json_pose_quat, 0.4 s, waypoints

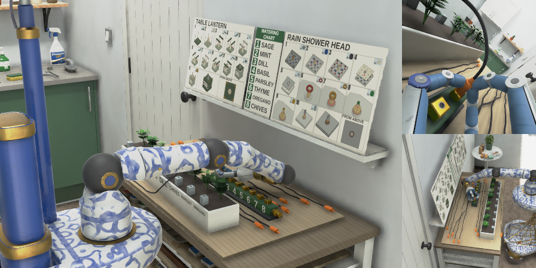R 567 212 932, -50 87 -5, 85 50 19, 7, tips 0 -14 133, 9 8 131, -4 8 131. Base. Camera -409 -1239 1623, 50 81 -31, 85 -53 0
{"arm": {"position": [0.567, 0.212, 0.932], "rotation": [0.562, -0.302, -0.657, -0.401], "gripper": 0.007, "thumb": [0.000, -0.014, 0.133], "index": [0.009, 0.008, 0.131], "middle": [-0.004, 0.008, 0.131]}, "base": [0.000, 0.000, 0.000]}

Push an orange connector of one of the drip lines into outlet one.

{"arm": {"position": [0.568, 0.211, 0.927], "rotation": [0.562, -0.304, -0.657, -0.400], "gripper": 0.000, "thumb": [0.000, 0.003, 0.120], "index": [-0.009, -0.005, 0.114], "middle": [0.010, -0.006, 0.115]}}
